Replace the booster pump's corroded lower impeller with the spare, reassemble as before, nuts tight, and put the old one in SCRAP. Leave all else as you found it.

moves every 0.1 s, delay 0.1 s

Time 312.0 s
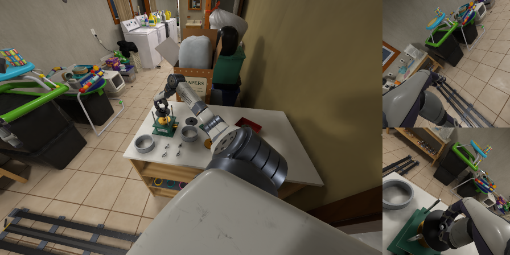C546 R453624410500600500403500523015t515529624i524560626m506559625r490543556l478542551e526602349 L376562307500600500585500447096t515512623i521394624m504394625r487393622l472396602e385545217 E442546

R500522499t502516495i498490496
R500519499t502515495
R500514499t502515496
R500508499500499500500
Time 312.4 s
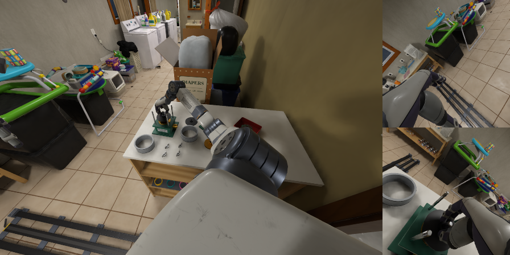C546 R453632410500600500403500523015t515529624i524560625m506560625r490543556l478542551e526605346 L376562307500600500585500447096t515512623i521394624m504394625r487393622l472396602e385545217 E442546

hold
Rt503517495m500494498
Rt503516495
Rt502513496i498492497m500495498
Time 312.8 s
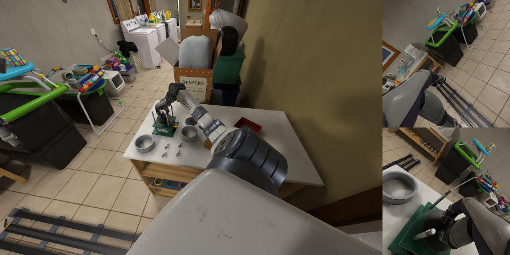C546 R453634410500600500403500522015t515529624i524560625m506560625r490543556l478542551e526606346 L376562307500600500585500447096t515512623i521394624m504394625r487393622l472396602e385545217 E442546

R500500500t501504499i499497499m500498499
R500501500t500499500i500501500m500501500
Rt500497500i500503500m500503500
Rt500495500i500505500m500505500
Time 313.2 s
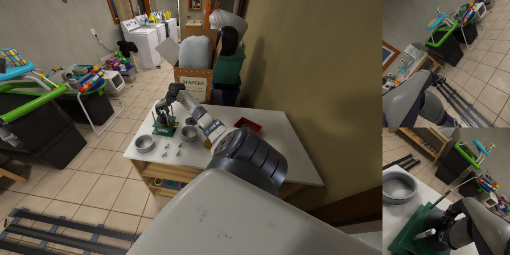C546 R453635410500600500403500522018t515528624i524561625m506561625r490543556l478542551e526606346 L376562307500600500585500447096t515512623i521394624m504394625r487393622l472396602e385545217 E442546

Rt500484500i500518500m500520500r500498504l500498503
R500498500t501471499i500527500m500528500l501497505
R500489500t501462497i502536499m500530501r500498507l501498506
R500477500t500474497i500528498m500528499r500500504
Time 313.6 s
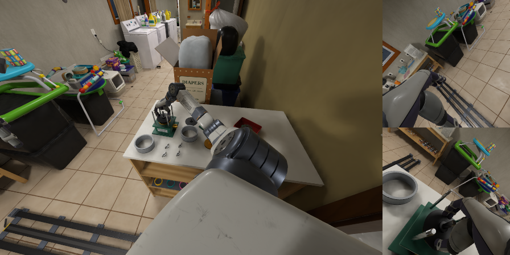C546 R453634409500600500403500522065t515505625i524585626m506585626r490541560l478540554e526606346 L376562307500600500585500447096t515512623i521394624m504394625r487393622l472396602e385545217 E442546

R500464500t500489499i499514498m500517499r500500503l501500504
R500455500r500500502l500500502
R502455500t500501501m500501500r500500502l500500502
R505462498500501500500r500500502
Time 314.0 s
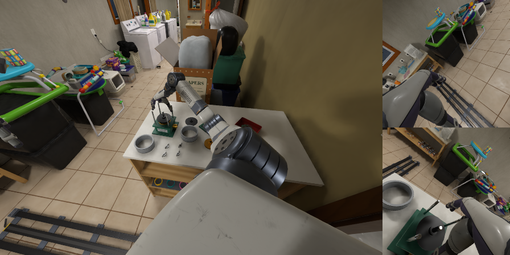C546 R453618410500600500403500523096t515487623i524606624m506607625r490541564l478539559e526601350 L376562307500600500585500447096t515512623i521394624m504394625r487393622l472396602e385545217 E442546

R512476495501502500500
R520488491502504499500r500499501
R532498486503506498500e529512489
R542500482504507498500e537515483
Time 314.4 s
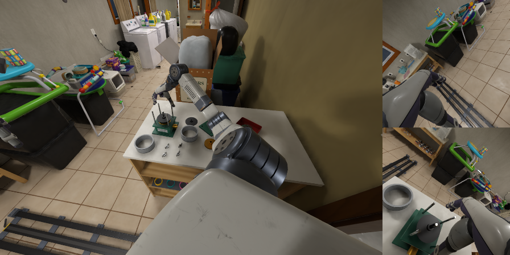C546 R459609407501600502404500527096t515488623i524606624m506606625r490540566l478539560e530599351 L376562307500600500585500447096t515512623i521394624m504394625r487393622l472396602e385545217 E442546

R546500480504507499500e540515479
R545500480504507498500e536514477
R536501484503506498500e526512480
R526503489502505499500
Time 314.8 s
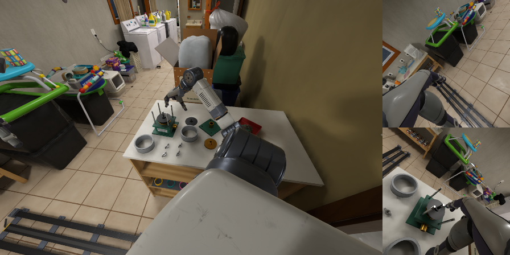C546 R478609399504600509407500537096t515488623i524606624m506606625r490540566l478539560e546605342 L376562307500600500585500447096t515512623i521394624m504394625r487393622l472396602e384545217 E442546

R519513492502504499500
R516525493
R516538493501502499500
R516546493501503499500
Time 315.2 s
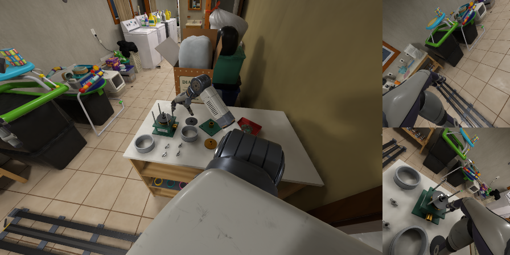C546 R486616395505599511409500541096t515488623i524606624m506606625r490540566l478539560e553611334 L376562307500600500585500447096t515512623i521394624m504394625r487393622l472396602e385545217 E442546

R515550493502503499500
R515550494502502499500
R513545494501502499500
R510535496501502499500
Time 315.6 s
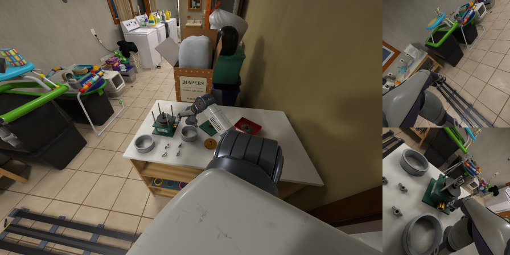C546 R493637392507599513411500545096t515488623i524606624m506606625r490540566l478539560e557619320 L376562307500600500585500447096t515512623i521394624m504394625r487393622l472396602e385545217 E442546

R505520497
R502507499
hold
hold
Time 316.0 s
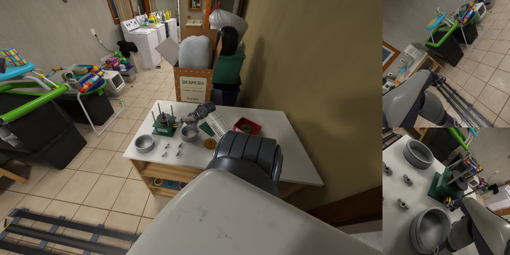C546 R495644392508599514411500546096t515488623i524606624m506606625r490540566l478539560e559621313 L376562307500600500585500447096t515512623i521394624m504394625r487393622l472396602e385545217 E442546

hold
Rt500497499i500504498m500502499r500500501
Rt499489495i499512493m499509495r500502514l501498505
Rt499483490i498518489m498515491r497525542l499507529
Rt503481486i498520485m498515489r496566544l494541544
Rt503487489i499515488m499514489r498586519l488578523
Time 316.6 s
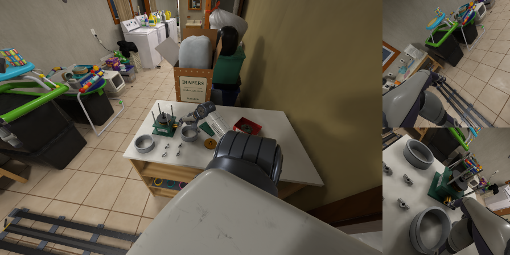C546 R495644392508599514411500546096t514477618i522615620m505615620r489543587l479537571e559621314 L376562307500600500585500447096t515512623i521394624m504394625r487393622l472396602e385545217 E442546

Rt500493493i500508492m499510492l491575492
Rt497497497i500503496l497542478
Rt498499499r501508495l501513487
R500502500t500504504i500492506m500495505r500495504l503499501
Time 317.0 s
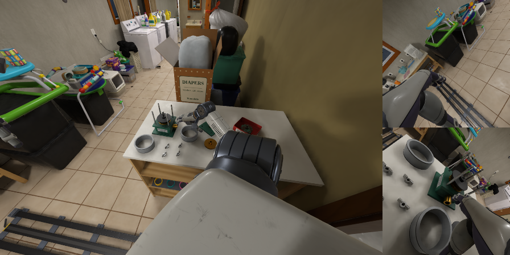C546 R495644392508599514411500546096t516464607i521630608m504630609r487628607l468621588e559621314 L376562307500600500585500447096t515512623i521394624m504394625r487393622l472396602e385545217 E442546

R500511500i500494505m500494505r500495504l502499502
R499521500t500504504i500494505m500494505r500494504l501499502
R499524500t500504503i500494504m500494504r500495504l501498503
R499522500t500504503i500495504m500494504l501496504
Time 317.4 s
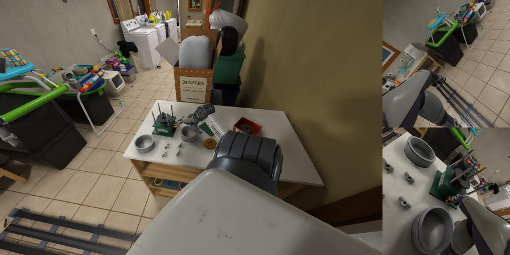C546 R495649392508599514411501546096t515468611i521623613m504624614r487624610l470622587e558622312 L376562307500600500585500447096t515512623i521394624m504394625r487393622l472396602e385545217 E442546

R500518500t500504502i500495504m500494504r500496503l501496505
R500513500t500503502i500495504m500495504r500495504l501496504
Rt500503502i500494504m500495504r500495503l500496504
R500502499i500495503m500495503r500495503l500495504
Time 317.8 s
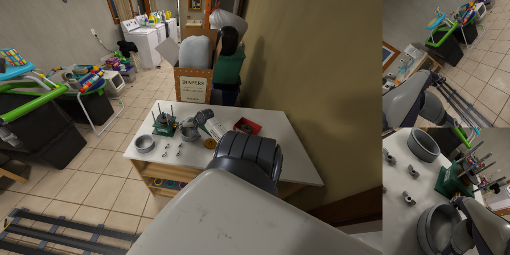C546 R495656392508599514411501546096t515472614i521616618m504617619r487619614l472616593e558623310 L376562307500600500585500447096t515512623i521394624m504394625r487393622l472396602e385545217 E442546

Rt500503501i500498500m500494503r500495503l500495504
Rt500504502m500494503r500496503l500495504
Rt500505503i500501499m500495503r500496503l500495504
Rt500504503m500495502r500495503
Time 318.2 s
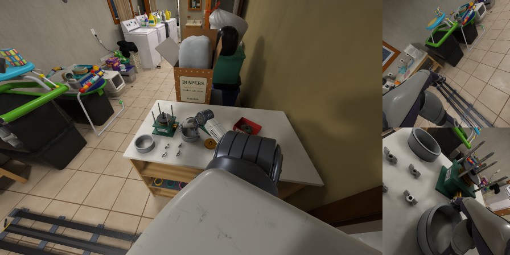C546 R495657391508599514411500546096t515477616i521613620m504610623r488612619l472610598e558623310 L376562307500600500585500447096t515512623i521394624m504394625r487393622l472396602e385545217 E442546

Rt500503501i500499500m500499500l500496503
Rt500512504i500493503m500495500
Rt500522506i500488504m500492501
Rt500523506i500488504m500490501
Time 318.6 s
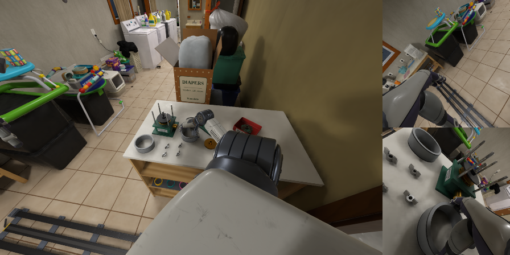C546 R495657391508599514411500546096t515481619i521612620m504609624r488608621l472605602e558623310 L376562307500600500585500447096t515512623i521394624m504394625r487393622l472396602e385545217 E442546

Ri499484505m500485502r500497500l500498501
Rt500522504
Rm500483503r500495501
Rr500495501
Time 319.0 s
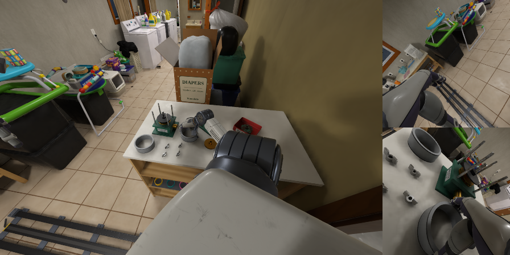C546 R495656392508599514411501546096t516485621i521612620m504610624r487606621l472603603e558623310 L376562307500600500585500447096t515512623i521394624m504394625r487393622l472396602e385545218 E442546

R500500500
R500491500t497520503i500482506e498501500
R499480501
R497468502501499501500
